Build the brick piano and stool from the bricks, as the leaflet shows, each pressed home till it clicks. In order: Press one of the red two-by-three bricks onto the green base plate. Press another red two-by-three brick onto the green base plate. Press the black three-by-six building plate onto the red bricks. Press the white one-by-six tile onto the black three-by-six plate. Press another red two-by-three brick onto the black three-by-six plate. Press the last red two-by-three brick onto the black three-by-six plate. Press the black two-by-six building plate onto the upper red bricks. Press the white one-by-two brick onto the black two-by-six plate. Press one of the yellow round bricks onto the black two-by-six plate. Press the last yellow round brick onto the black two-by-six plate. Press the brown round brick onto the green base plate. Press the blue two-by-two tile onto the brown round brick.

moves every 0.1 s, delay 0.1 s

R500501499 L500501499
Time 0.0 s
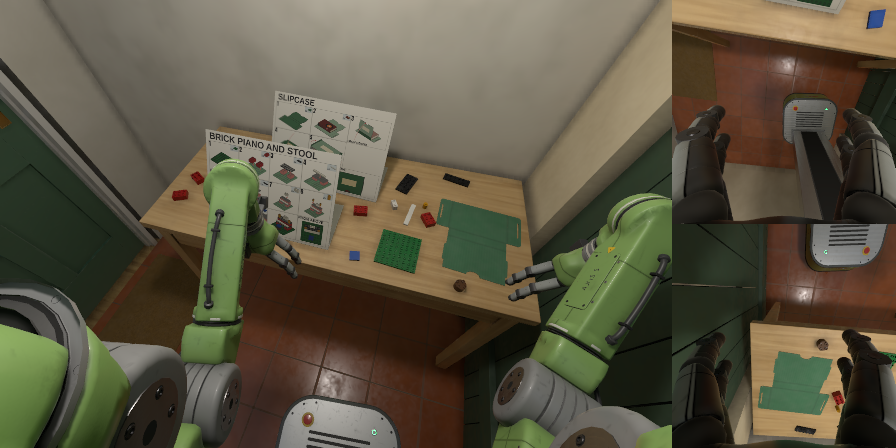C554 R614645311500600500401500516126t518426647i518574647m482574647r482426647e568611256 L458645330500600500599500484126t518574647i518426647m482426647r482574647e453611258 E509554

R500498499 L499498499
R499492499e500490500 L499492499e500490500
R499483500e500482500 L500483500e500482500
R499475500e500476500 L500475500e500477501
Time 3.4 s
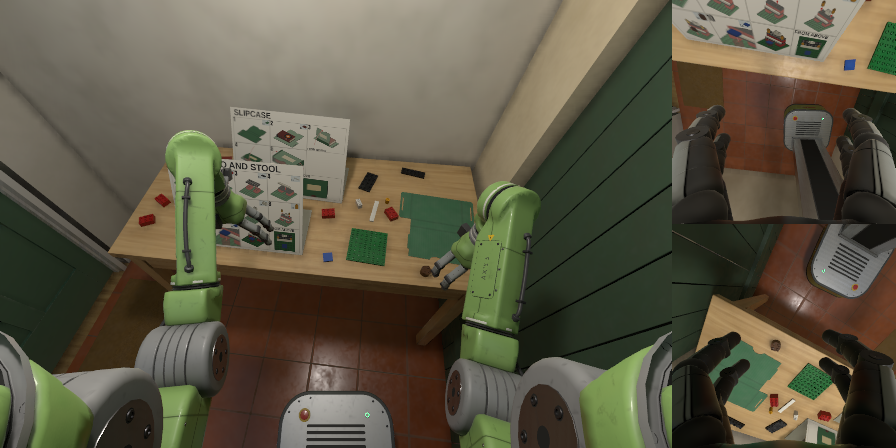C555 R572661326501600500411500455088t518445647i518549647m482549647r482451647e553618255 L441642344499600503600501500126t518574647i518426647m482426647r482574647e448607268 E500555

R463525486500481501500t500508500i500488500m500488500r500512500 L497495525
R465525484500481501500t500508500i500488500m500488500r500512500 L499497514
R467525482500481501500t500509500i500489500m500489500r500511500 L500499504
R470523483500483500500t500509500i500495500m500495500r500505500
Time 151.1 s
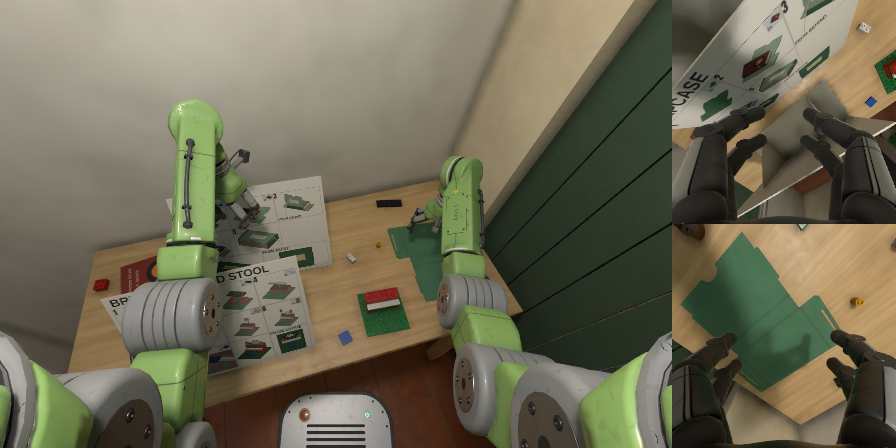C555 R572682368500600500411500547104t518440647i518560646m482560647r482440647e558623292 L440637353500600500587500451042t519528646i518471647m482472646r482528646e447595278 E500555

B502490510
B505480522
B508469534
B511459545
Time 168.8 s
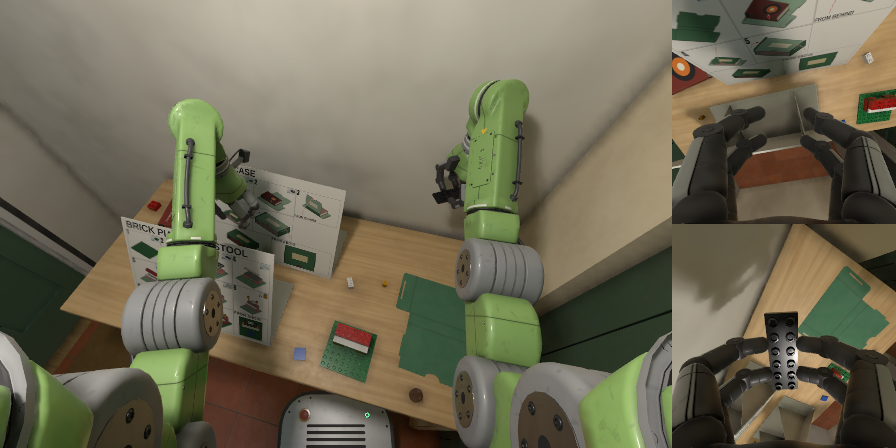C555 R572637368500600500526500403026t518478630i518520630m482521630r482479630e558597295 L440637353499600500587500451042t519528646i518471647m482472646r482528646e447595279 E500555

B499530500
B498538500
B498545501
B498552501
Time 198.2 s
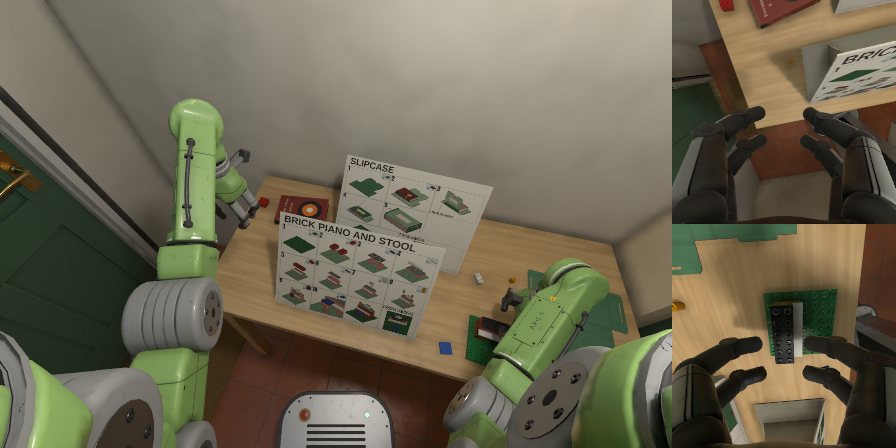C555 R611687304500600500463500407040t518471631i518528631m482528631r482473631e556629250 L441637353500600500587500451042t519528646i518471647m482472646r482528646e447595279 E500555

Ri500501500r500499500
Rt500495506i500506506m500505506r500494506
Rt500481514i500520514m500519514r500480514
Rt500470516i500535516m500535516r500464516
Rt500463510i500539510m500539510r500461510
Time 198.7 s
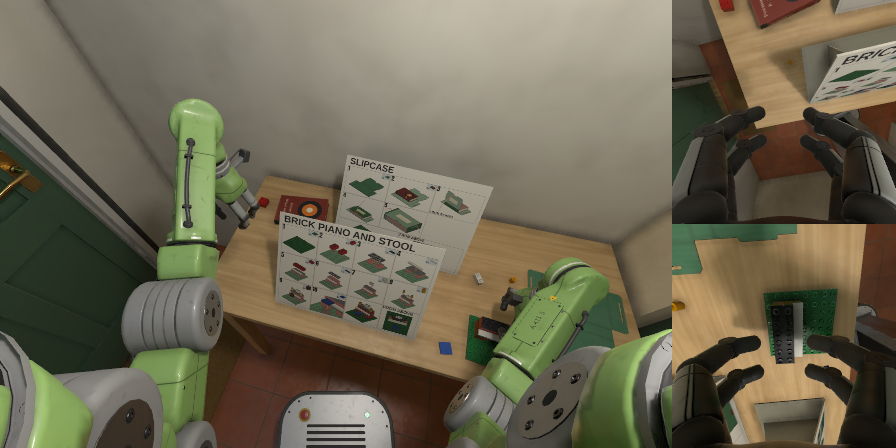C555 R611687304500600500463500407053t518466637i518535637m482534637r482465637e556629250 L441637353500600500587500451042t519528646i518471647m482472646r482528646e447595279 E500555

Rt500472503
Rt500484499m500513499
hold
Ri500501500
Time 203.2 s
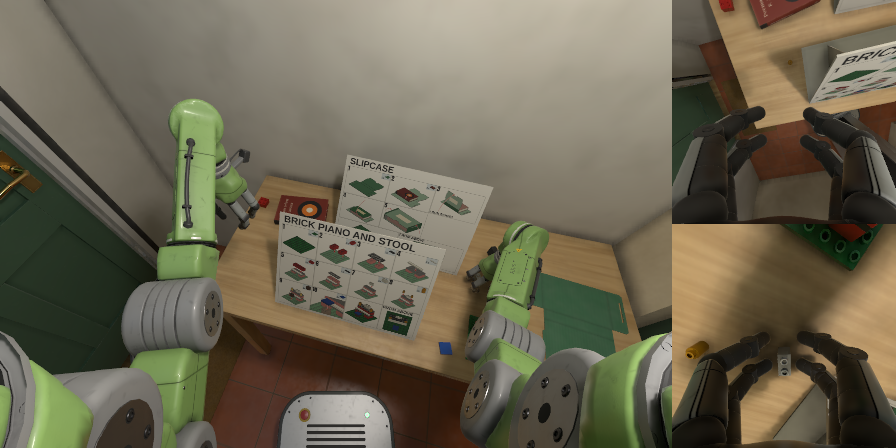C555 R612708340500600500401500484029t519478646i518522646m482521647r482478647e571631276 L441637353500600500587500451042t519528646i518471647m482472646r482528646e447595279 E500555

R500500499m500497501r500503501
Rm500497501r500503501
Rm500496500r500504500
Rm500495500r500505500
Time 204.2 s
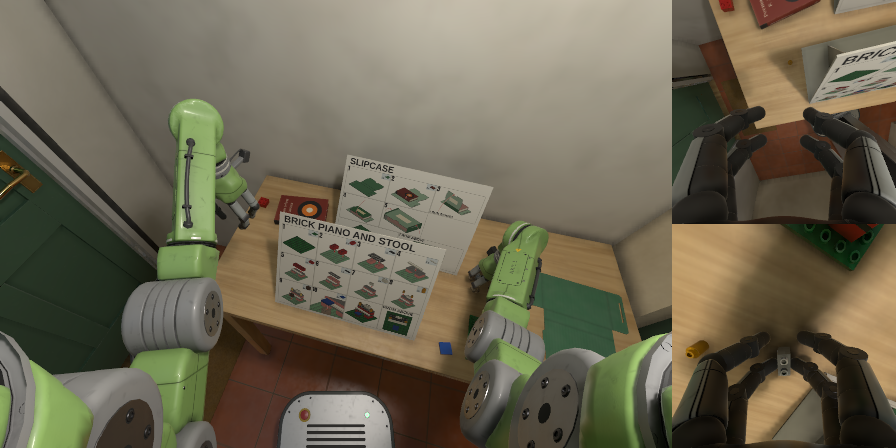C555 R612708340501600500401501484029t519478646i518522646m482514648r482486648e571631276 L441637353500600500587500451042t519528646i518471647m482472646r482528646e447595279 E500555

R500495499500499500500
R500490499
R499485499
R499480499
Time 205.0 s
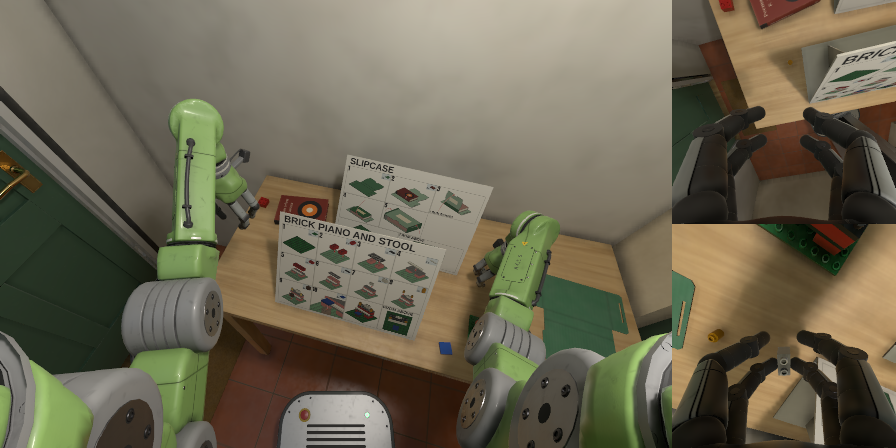C555 R612698340501600500401501483029t519478646i518522646m482514648r482486648e570629275 L441637353500600500587500451042t519528646i518471647m482472646r482528646e447595279 E500555

hold
R500499499
R500491499
R500482498500499500500
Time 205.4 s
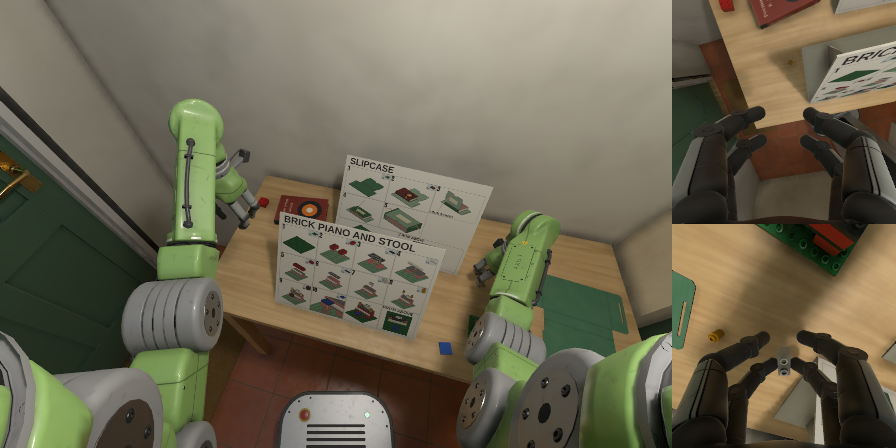C555 R612697340501600500401501483029t519478646i518522646m482514648r482486648e570629275 L441637353500600500587500451042t519528646i518471647m482472646r482528646e447595279 E500555

R500478494500493500500
R500481489500486500500
R501485485500482500500
R502490481500481501500
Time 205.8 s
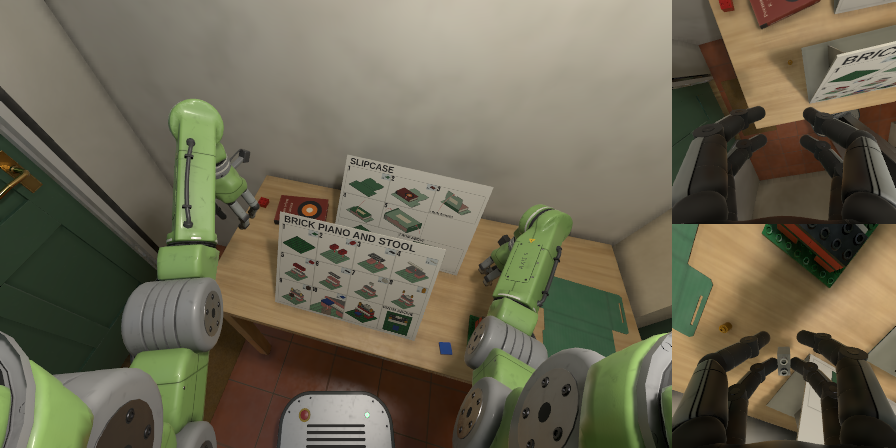C555 R613689337501600501404501471029t519478646i518522646m482514648r482486648e569628273 L441637353500600500587500451042t519528646i518471647m482472646r482528646e447595279 E500555

R502494479500481501500
R502496478499482500500
R502497478499482500500
R502499477500481500500
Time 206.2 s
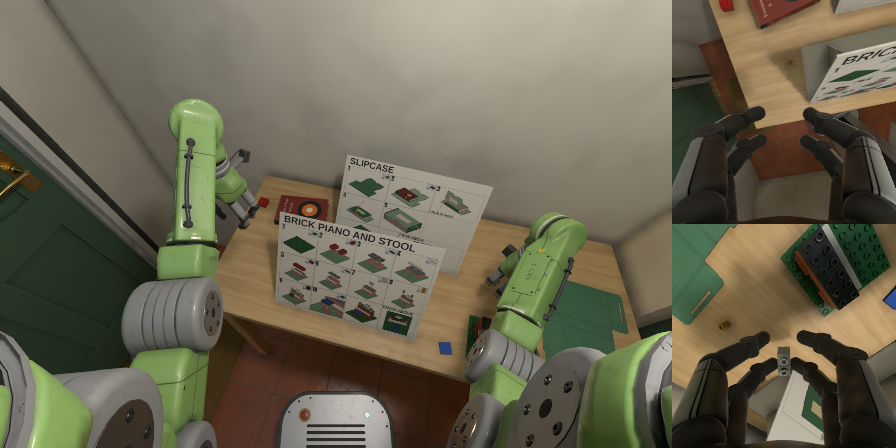C555 R613686329500600500416500446029t519478646i518522646m482514648r482486648e567629268 L441637353500600500587500451042t519528646i518471647m482472646r482528646e447595279 E500555

R502500477500481500500e493497485 Le500501500
R501501477499481500500
R501501477499482500500
R501502477500482500500
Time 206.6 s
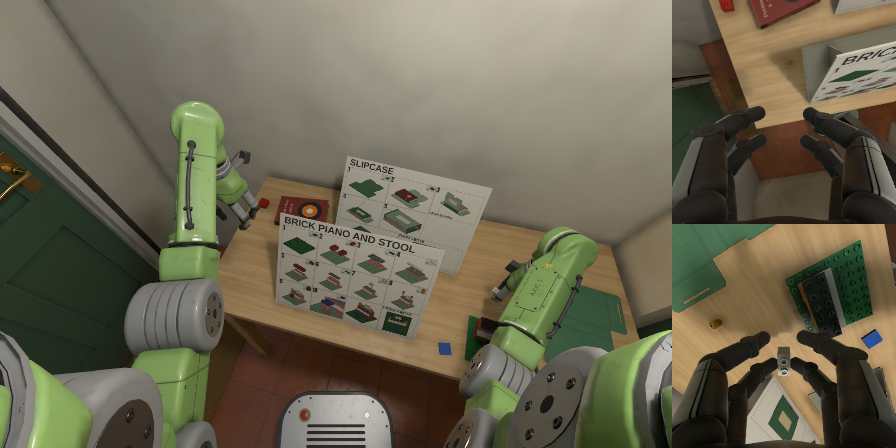C555 R614687320500600500433500426029t519478646i518522646m482514648r482486648e565629262 L441638353500600500587500451042t519528646i518471647m482472646r482528646e447596279 E500555

R502501478500482500500
R502502478500481500500
R502502477500482500500
R502504478500483501500
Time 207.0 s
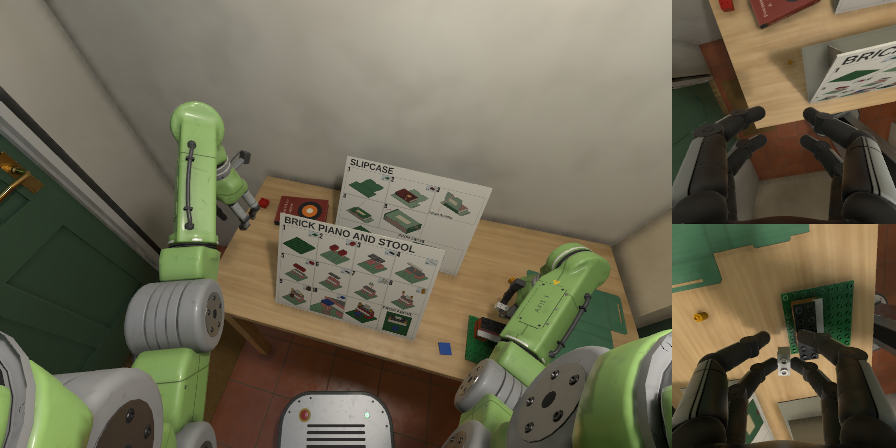C555 R615687311500600501455500411029t519478646i518522646m482514648r482486648e562629256 L441638353500600500587500451042t519528646i518471647m482472646r482528646e447596279 E500555

R501507482499489500500
R501509487499496500500
R500507493
hold
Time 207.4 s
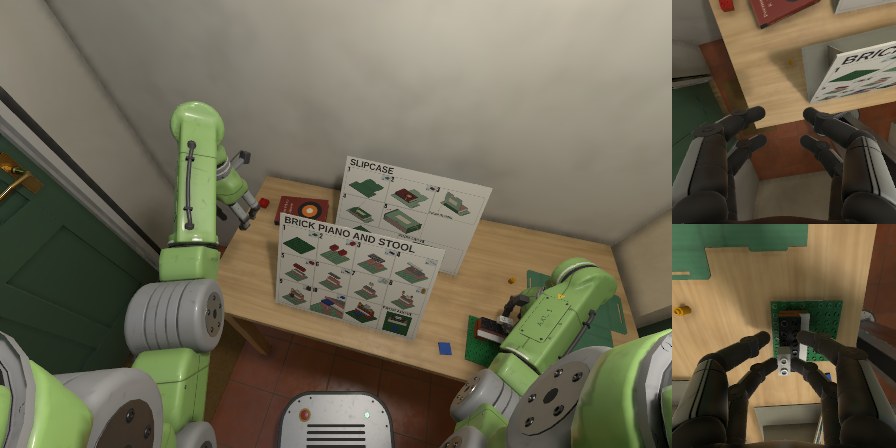C555 R616689304499600500467500406029t519478646i518522646m482514648r482486648e559630252 L441638353500600500587500451042t519528646i518471647m482472646r482528646e447596279 E500555

hold
hold
R500503500500501499500
R500506500501502499500
R500507499
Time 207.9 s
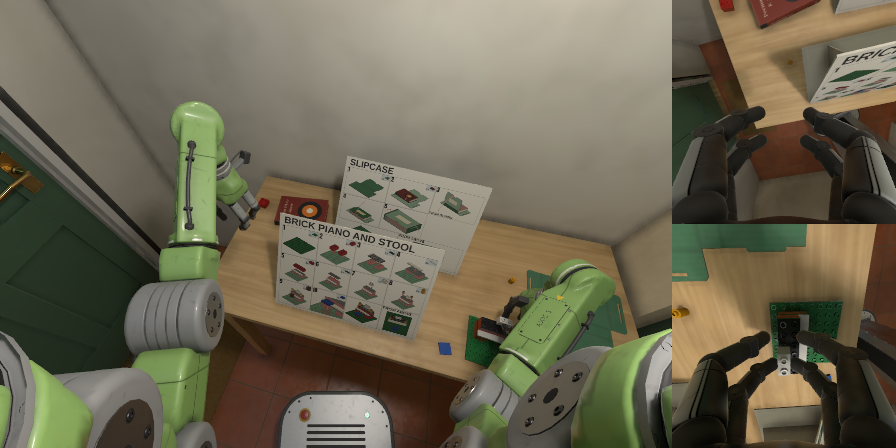C555 R616690304500600500466500406029t519478646i518522646m482514648r482486648e559630252 L441638353500600500587500451042t519528646i518471647m482472646r482528646e447596279 E500555

R500507499
R500506499
R500504499
hold
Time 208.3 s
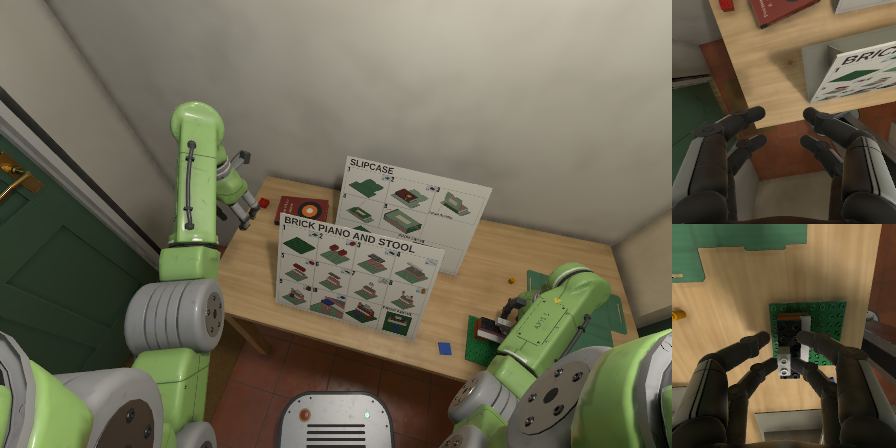C555 R616693304500600501465501406029t519478646i518522646m482514648r482486648e559631252 L441638353500600500587500451042t519528646i518471647m482472646r482528646e447596279 E500555

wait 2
R500502500500499500500
R500504500499498500500
R500504500
R500504499
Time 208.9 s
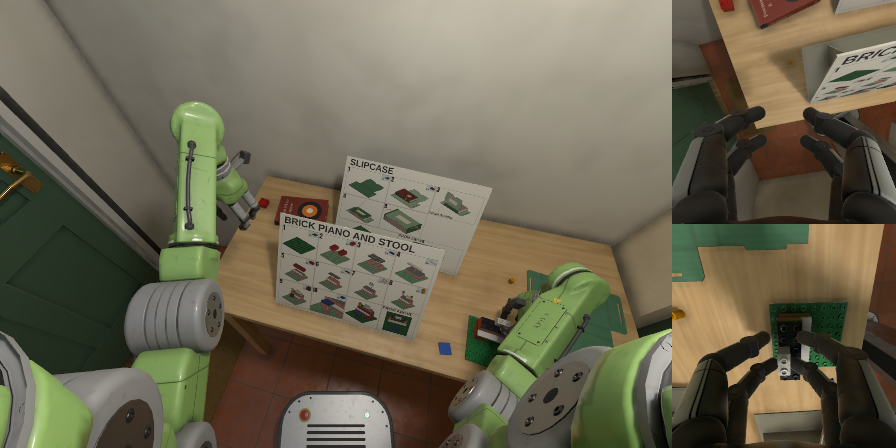C555 R616693304500600500466500406029t519478646i518522646m482514648r482486648e559631252 L441638353500600500587500451042t519528646i518471647m482472646r482528646e447596279 E500555

R499505499
R499506499
R499507499
R500507499
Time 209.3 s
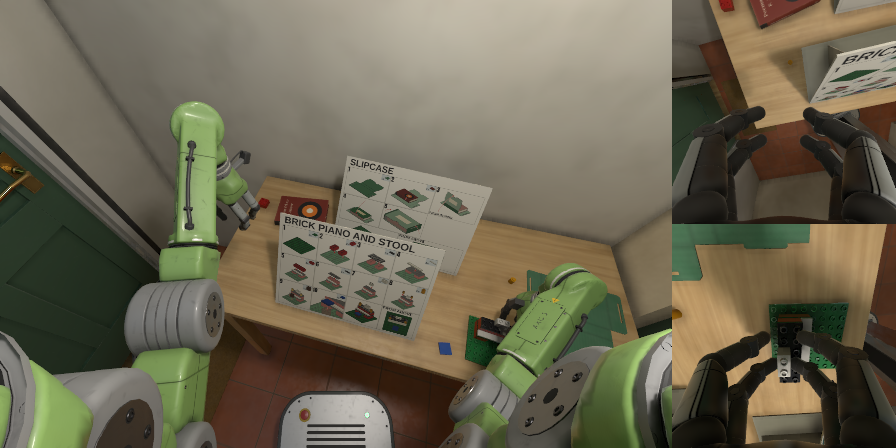C555 R616695304500600500467500406029t519478646i518522646m482514648r482486648e559631252 L441638353500600500587500451042t519528646i518471647m482472646r482528646e447596279 E500555

hold
Rm500497500
R500503499m500498500
R500500499
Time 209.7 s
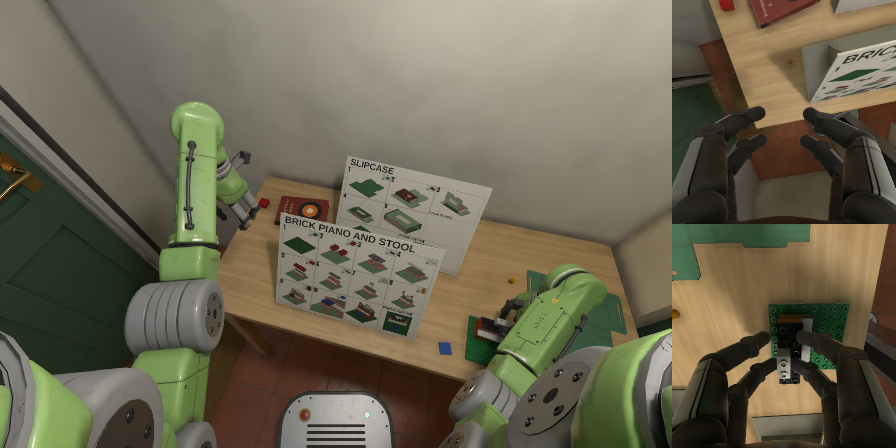C555 R616695304500600500467500406029t519478646i518522646m482513648r482486648e560631253 L441638353500600500587500451042t519528646i518471647m482472646r482528646e447596279 E500555

hold
hold
Rm500496499
hold
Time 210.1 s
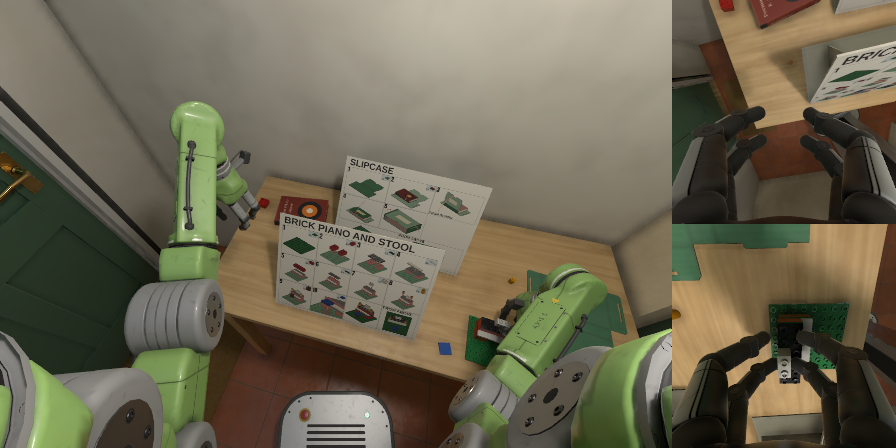C555 R616695304500600500467500406029t519478646i518522646m482514648r482486648e559631252 L441638353500600500587500451042t519528646i518471647m482472646r482528646e447596279 E500555

Rm500497499r500504499
Rm500499500r500501500
R500500500m500501500r500499500
Rt500498500i500502500m500502500r500499500
R500500499t500499500i500501500r500499500
R500499499t500501500i500499500
R500498499t500503500i500497500
R499495499t500504500r500499500
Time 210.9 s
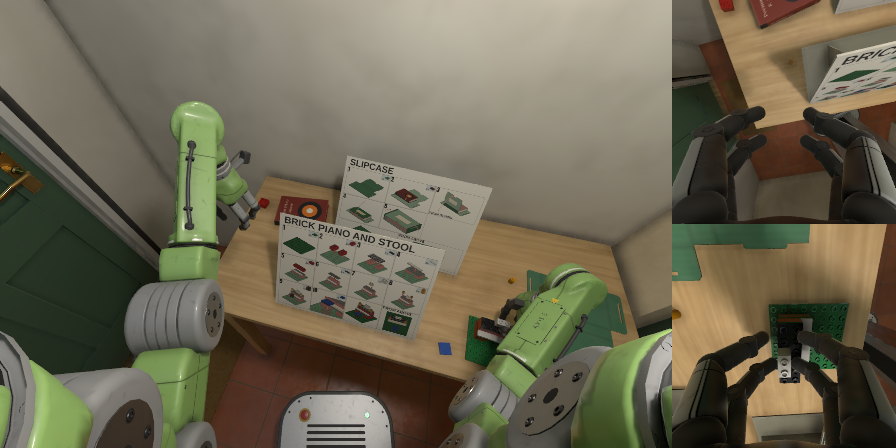C555 R616694304500600500467500406031t519477646i518523647m482516649r482484649e559631252 L441638353500600500587500451042t519528646i518471647m482472646r482528646e447596279 E500555

R499491499t500502500m500504499r500495499
R500485500m500506498r500494498
R500480500m500505498r500495498
R500482499m500502499r500498499
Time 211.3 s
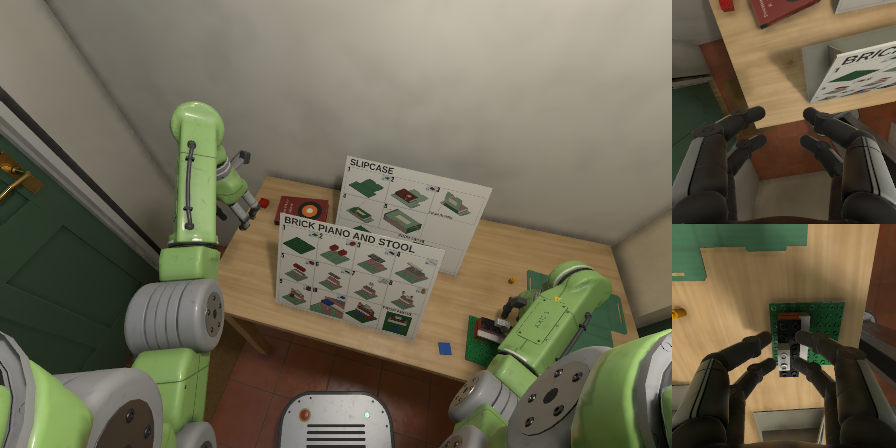C555 R616690304500600500467500406025t519480646i518520646m482518648r482481648e559630252 L441638353500600500587500451042t519528646i518471647m482472646r482528646e447596279 E500555

R500488499
R500495499500500500500
hold
hold
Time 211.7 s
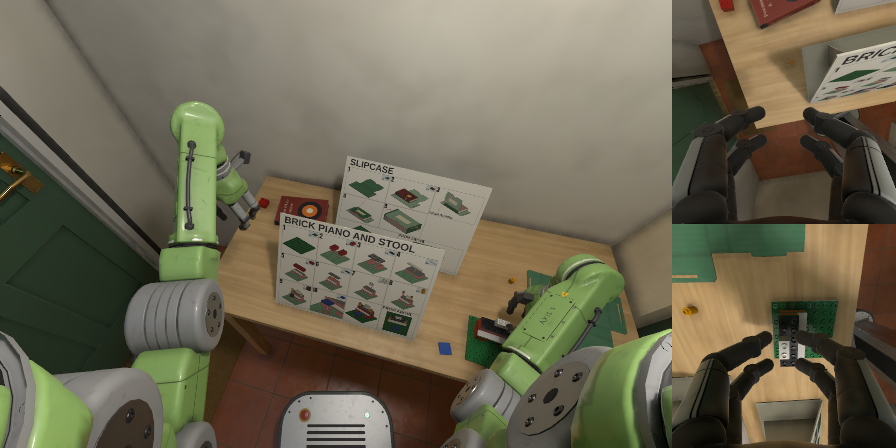C555 R616685304500600500467500406024t519480646i518520646m482521647r482479647e559629252 L441638353500600500587500451042t519528646i518471647m482472646r482528646e447596279 E500555

R500503500t500502500i500498500m500497500r500503500
R500506500t500504500i500495500m500495500r500505500
R500507499t500504500r500505500
R500507499t500504500i500495500m500495500r500505500
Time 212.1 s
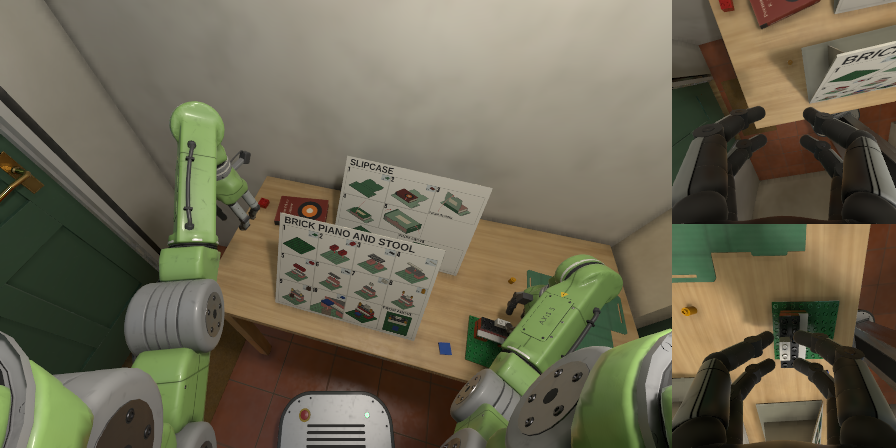C555 R616686304500600500467500406019t519483646i518518647m482518647r482482647e559629252 L441638353500600500587500451042t519528646i518471647m482472646r482528646e447596279 E500555

R500507499t500504500i500495500m500495500r500505500
R500507499t500504500i500495500m500495500r500505500
R500507499t500504500i500495500m500495500r500505500
R500507499t500502500i500497499m500496499r500504499
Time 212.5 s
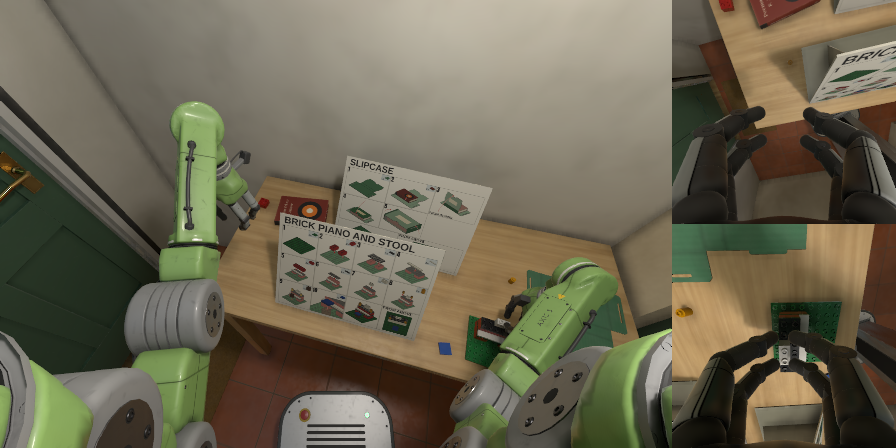C555 R616689304500600500467500406009t519487646i518512647m482512647r482488647e559630252 L441638353500600500587500451042t519528646i518471647m482472646r482528646e447596279 E500555

R500509499t500509496i500486494m500486494r500515494
R500510499t500501500i500498499m500498499r500502499
R499509499t500506497i500490496m500490496r500510496
R499508499t500498502i500504503m500503502r500496502
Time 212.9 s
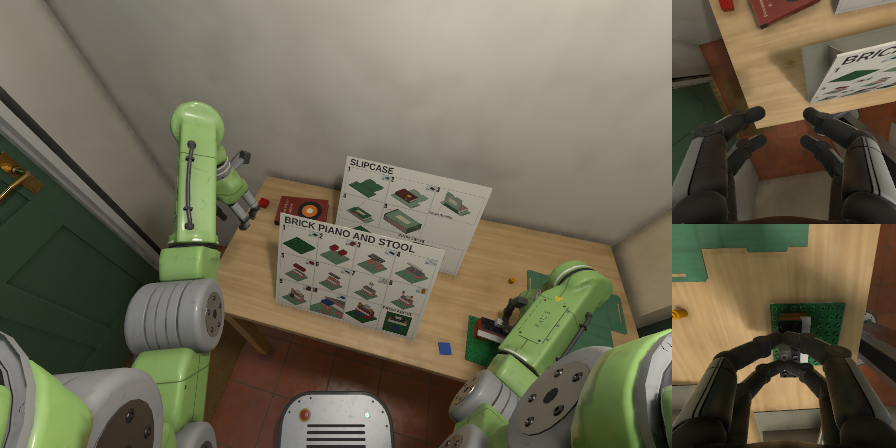C555 R616692304500600500467500406000t519491645i518506644m482507645r482494645e559631252 L441638353500600500587500451042t519528646i518471647m482472646r482528646e447596279 E500555

Rt500501500i500499500m500498500r500502500
R499504499
R499499499t500499501i500503501m500503502r500497502
R499494499t500499501
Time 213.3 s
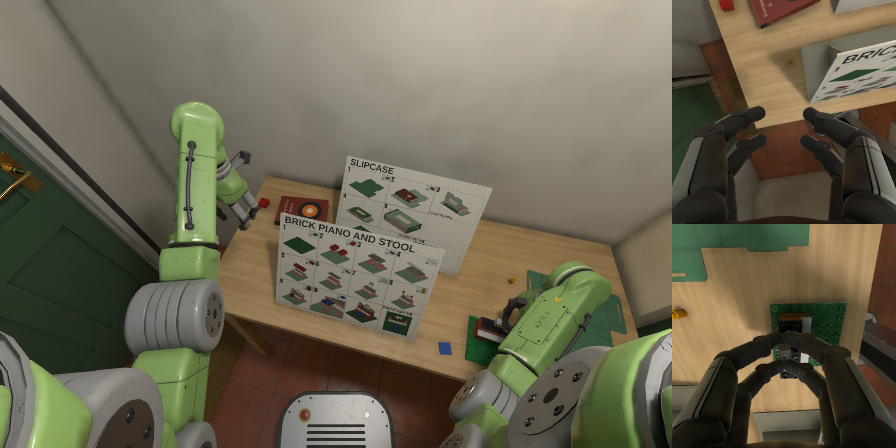C555 R616692304500600500467500406000t519491646i518506645m482507645r482494645e559631252 L441638353500600500587500451042t519528646i518471647m482472646r482528646e447596279 E500555

R499494499
hold
R500500499r500499500
hold
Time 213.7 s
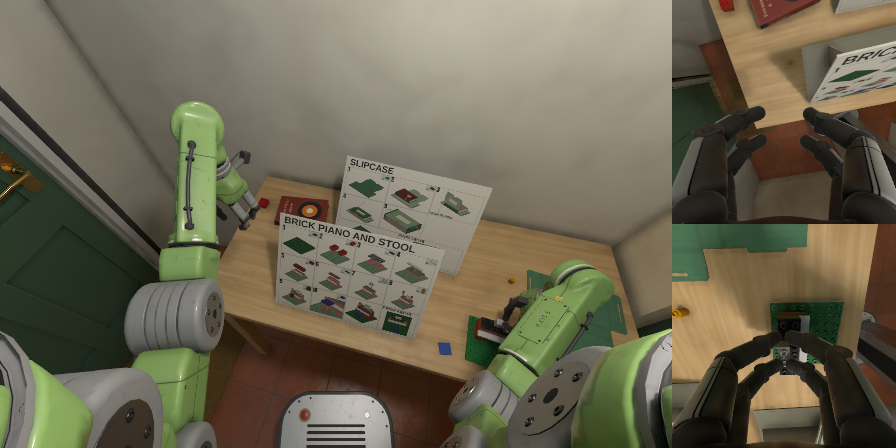C555 R616690304500600500467500406003t519490647i518509646m482509647r482491647e559630252 L441638353500600500587500451042t519528646i518471647m482472646r482528646e447596279 E500555

R500500500t500497500i500503500m500503500r500497500
R500495499t500492500i500508500m500509500r500492500
R500489499t500487500i500514500m500514500r500486500
R500479499t500484500i500516500m500516500r500483500
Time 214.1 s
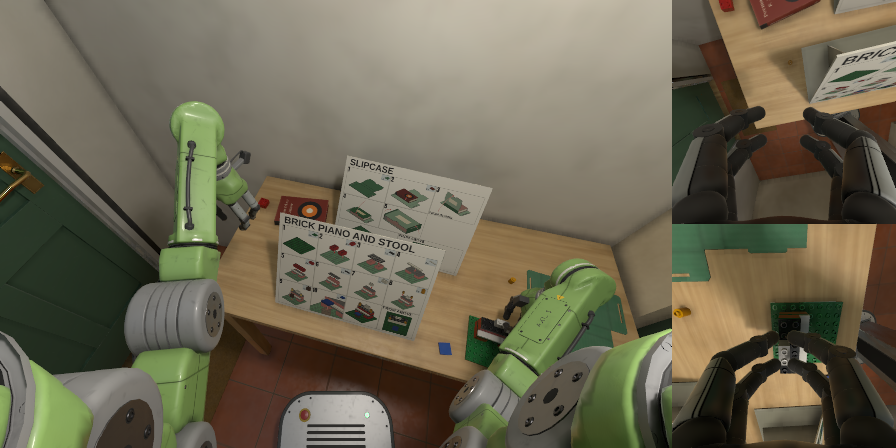C555 R616689304500600500467500406012t519486647i518513646m482514646r482487647e559630252 L441638353500600500587500451042t519528646i518471647m482472646r482528646e447596279 E500555

R499474499t500489500m500512500
R500481499r500493500
Ri500503500
hold
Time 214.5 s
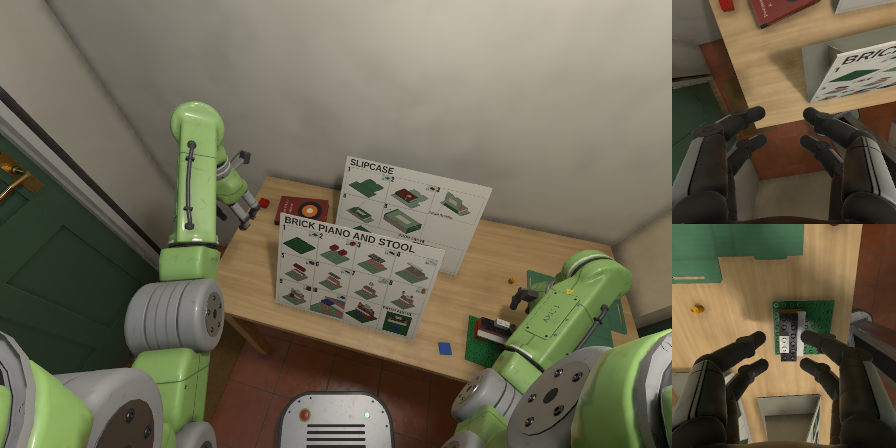C555 R616680304500600500467500406039t519472647i518527646m482527647r482472647e559627252 L441638353500600500587500451042t519528646i518471647m482472646r482528646e447596279 E500555

R500501500
hold
hold
R506501513500497500500t500503500i500497500m500497500r500503500
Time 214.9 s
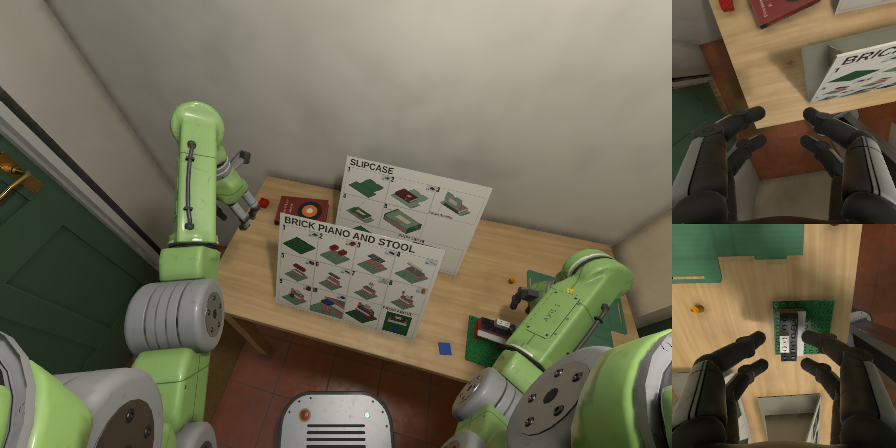C555 R616680304500600500467500406039t519472647i518528646m482528647r482472647e559627252 L441638353500600500587500451042t519528646i518471647m482472646r482528646e447596279 E500555

R512501528500493500500t500505500i500495500m500495500r500505500
R519500541500490500500
R521501547500489500500t500507498i500491498m500491498r500509498
R523501551501488500500t500501500i500499500m500498500r500501500
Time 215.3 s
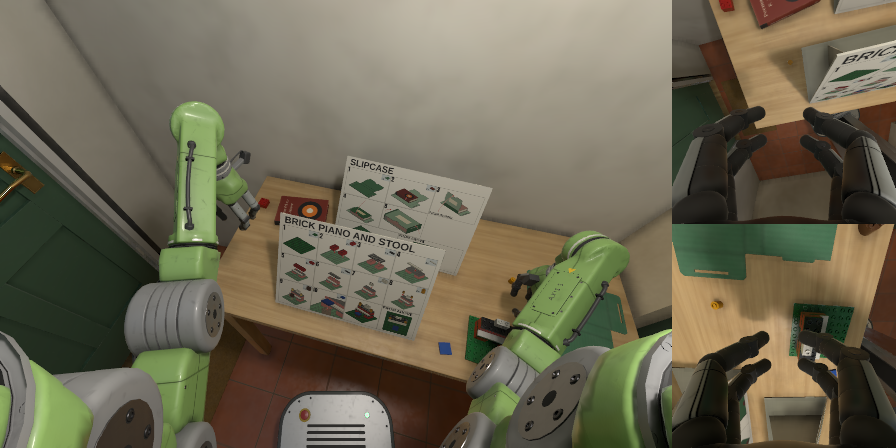C555 R621681316500600499476499403030t519477647i518523646m482524647r482477647e566626260 L441638353500600500587500451042t519528646i518471647m482472646r482528646e447596279 E500555

R522503550501488500500
R521508547502488500500
R518513541502489499500
R513520529502491499500m500501500
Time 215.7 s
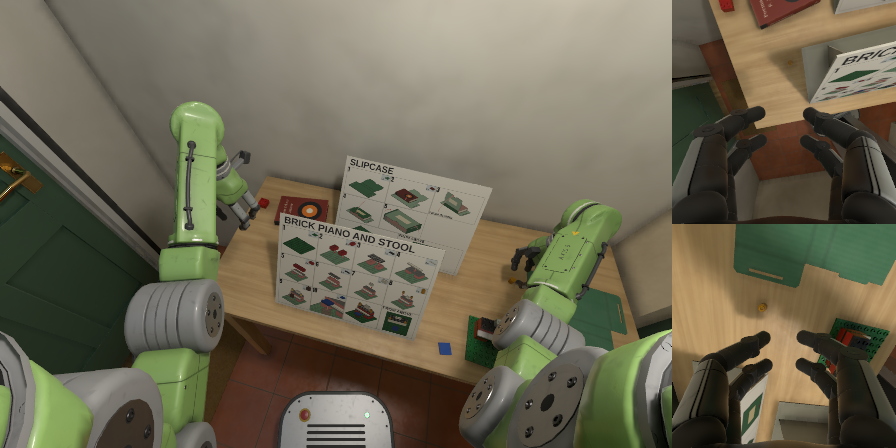C555 R630683336499600499493499400029t519478647i518522646m482522646r482478646e579620277 L441638353500600500587500451042t519528646i518471647m482472646r482528646e447596279 E500555

R507525517501493499500
R503525506501496499500
R501520501
R500512499
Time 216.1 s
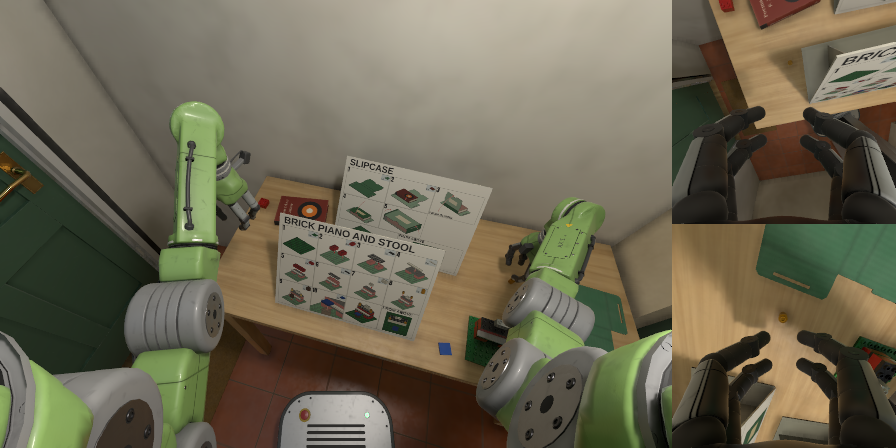C555 R633692343499600499502499400029t519478647i518523646m482522646r482477647e585617285 L441638353500600500587500451042t519528646i518471647m482472646r482528646e447596279 E500555

R499505499
hold
hold
R501508499501499500500
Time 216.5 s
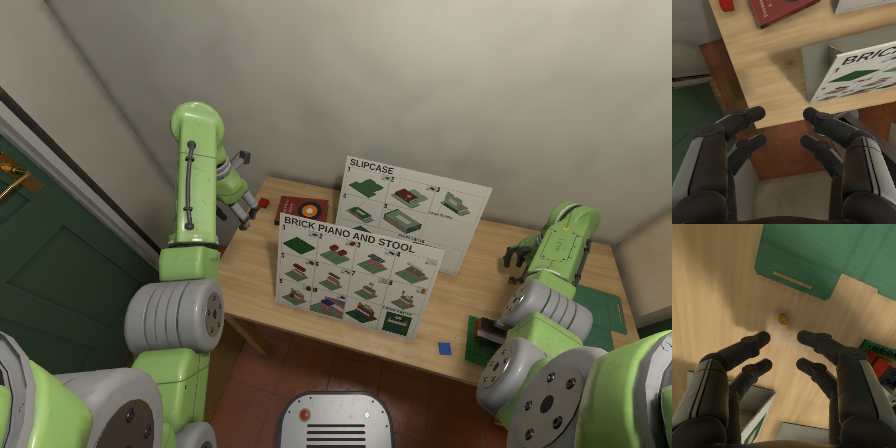C555 R633694343500600500502500400029t519478647i518523646m482522646r482477647e585618285 L441638353500600500587500451042t519528646i518471647m482472646r482528646e447596279 E500555

R502516499
R503519499
R503519500
R501521500
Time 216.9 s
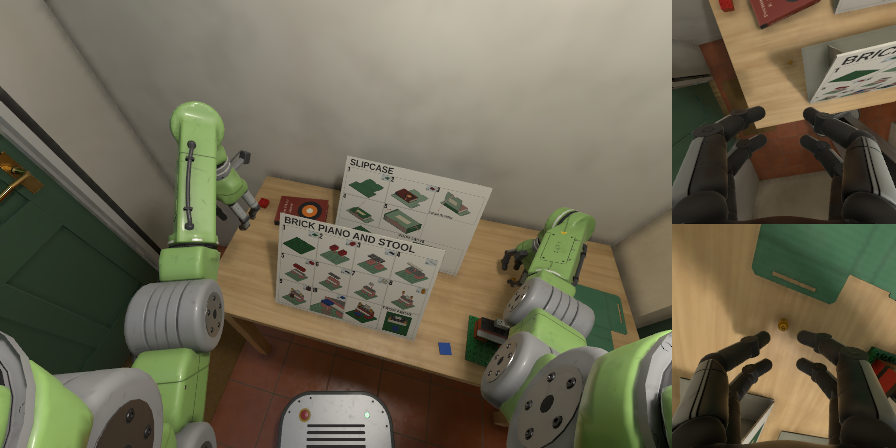C555 R634700343500600500503500400029t519478647i518523646m482522646r482477647e586618286 L441638353500600500587500451042t519528646i518471647m482472646r482528646e447596279 E500555

R500521499
R500517499501500499500
R500511499
R499507499
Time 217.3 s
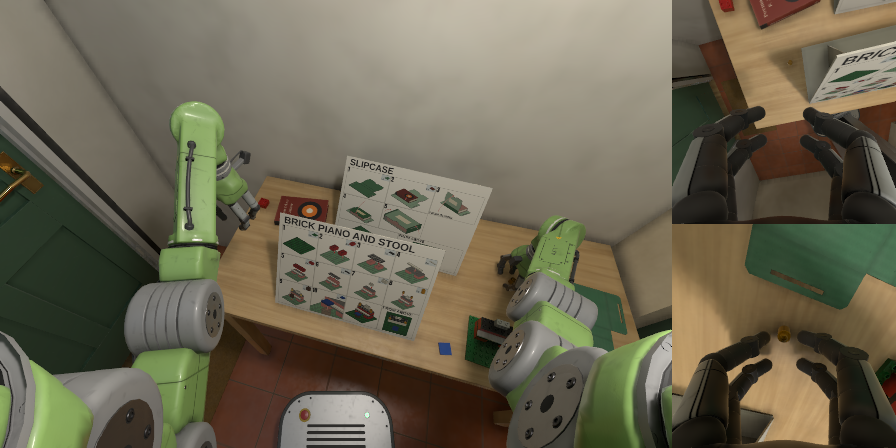C555 R634708343500600500503500400029t519478647i518523646m482522646r482477647e588617288 L441638353500600500587500451042t519528646i518471647m482472646r482528646e447596279 E500555

R500504499
hold
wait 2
Rt500505500i500495500m500495500r500505500
R499500499499500500500
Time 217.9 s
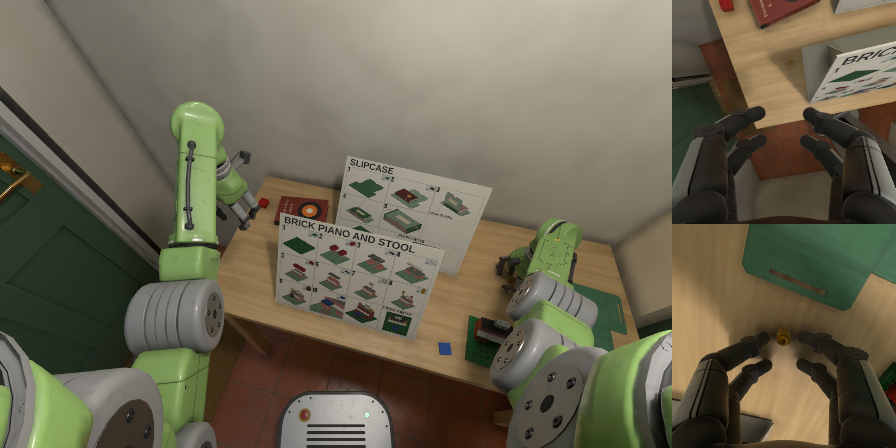C555 R634709343500600501503501400029t519478647i518523646m482522646r482477647e588617288 L441638353500600500587500451042t519528646i518471647m482472646r482528646e447596279 E500555

Rt500505500r500505500
R499500500t500505500i500495500m500495500r500505500
Rt500505500i500495500m500495500r500505500
Rt500505500r500505500
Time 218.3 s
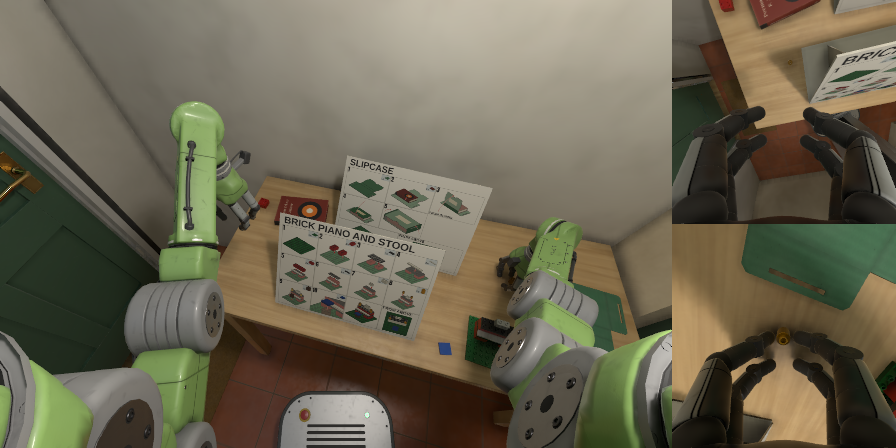C555 R634709343500600500503500400018t519484647i518518646m482517646r482483647e588617289 L441638353500600500587500451042t519528646i518471647m482472646r482528646e447596279 E500555

Rt500505500i500495500m500495500r500505500
Rt500500499i500500499m500495500r500505500
Ri500500499m500495500r500505500
Rm500495500r500505500
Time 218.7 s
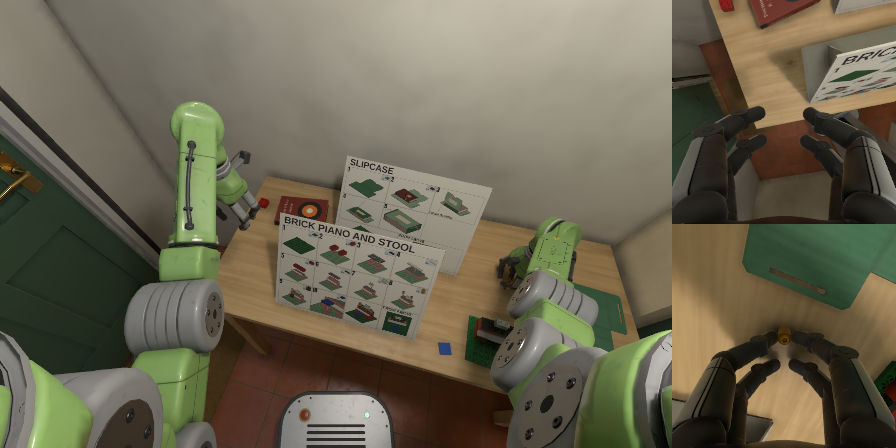C555 R634709343500600500503500400013t519487647i518516647m482512647r482488647e588617289 L441638353500600500587500451042t519528646i518471647m482472646r482528646e447596279 E500555

R500498499m500495500r500505500
R500494499i500501500m500495500r500505500
R500489499t500503499i500495499m500495498r500505498
R499485499t500508497i500488496m500489494r500511494
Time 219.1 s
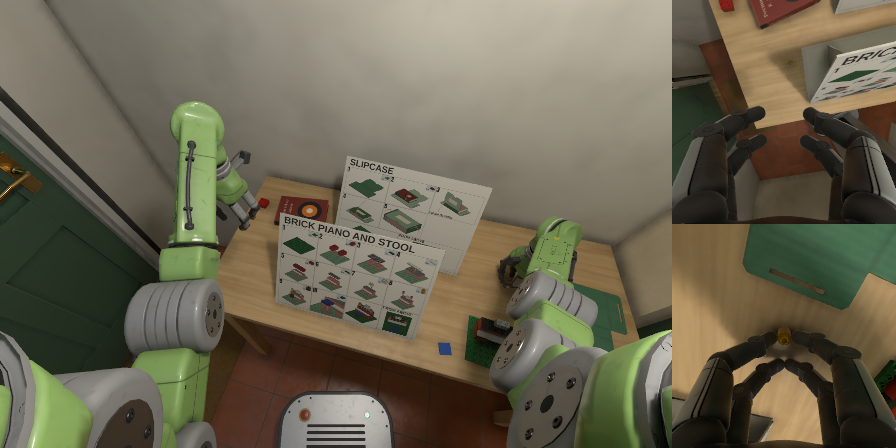C555 R634708343500600500503500400015t519486646i518516646m482507647r482493647e588617288 L441638353500600500587500451042t519528646i518471647m482472646r482528646e447596279 E500555

R499480499t500512496i500482493m500484491r500516491
R500477499
R500484500t500511496i500485494
hold
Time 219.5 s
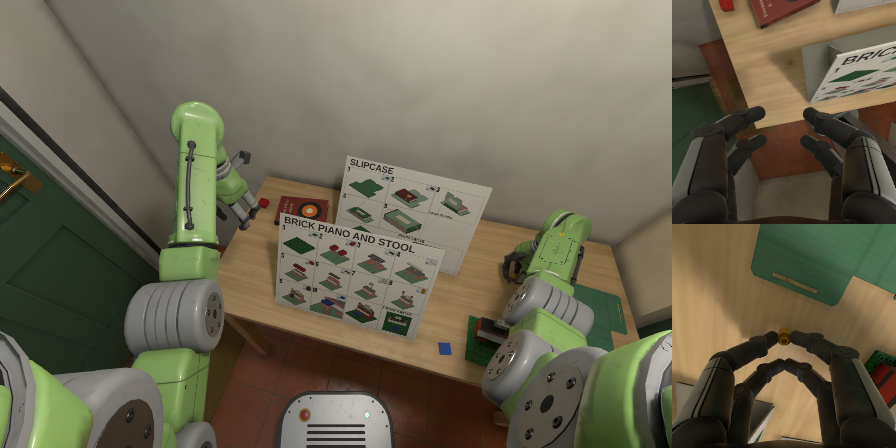C555 R634700343500600500503500400010t519488646i518514646m482506646r482495646e586618286 L441638353500600500587500451042t519528646i518471647m482472646r482528646e447596279 E500555

R499501499500500501500
hold
hold
R499489499
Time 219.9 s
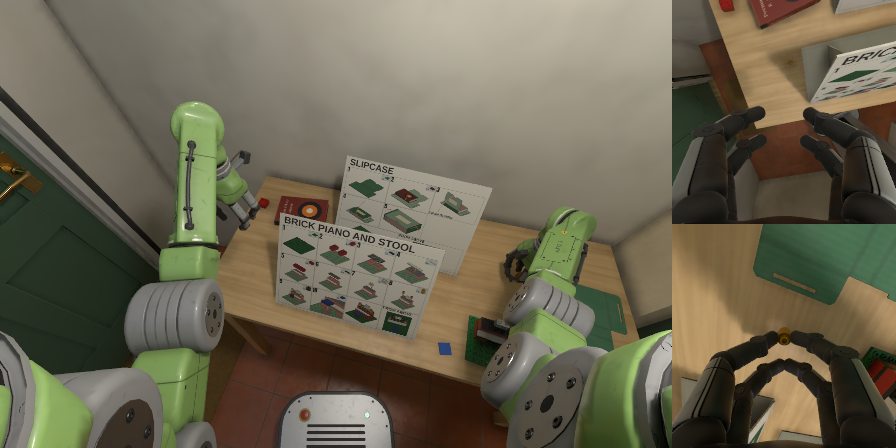C555 R634699343500600500503500400010t519488646i518514646m482505646r482495646e586618286 L441638353500600500587500451042t519528646i518471647m482472646r482528646e447596279 E500555

R497478497500501500500
R489473489500504500500
R478476478500508500500
R468482468500511500500
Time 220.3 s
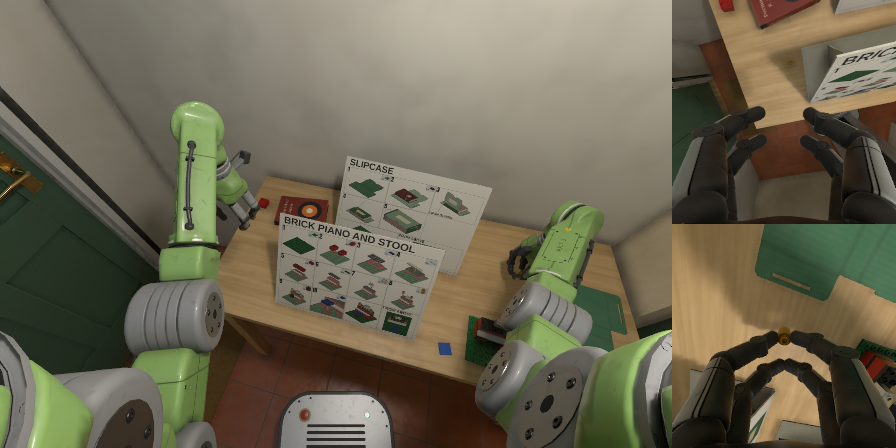C555 R633691342500600500500500400010t519488646i518514646m482505646r482495646e583619283 L440638353500600500587500451042t519528646i518471647m482472646r482528646e447596279 E500555

R461490462499512500500
R457497459499512501500
R457500459499512501500
R460502461499512501500
